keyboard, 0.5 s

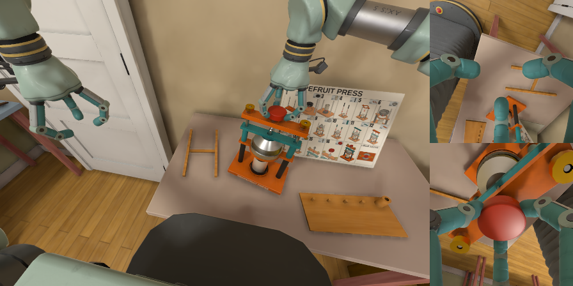R 177 297 395, -2 100 0, -18 0 -98, 43, tips 0 -30 145, 26 15 145, -26 14 145. L -301 261 295, 0 100 1, -63 0 78, 50, tips 0 33 133, 28 -16 134, -28 -16 134. Base. Camera 600, 0 73 68, 100 0 0

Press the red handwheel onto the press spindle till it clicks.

R> r5 x12 thumb 0 -20 10 index 23 13 16 middle -23 13 15
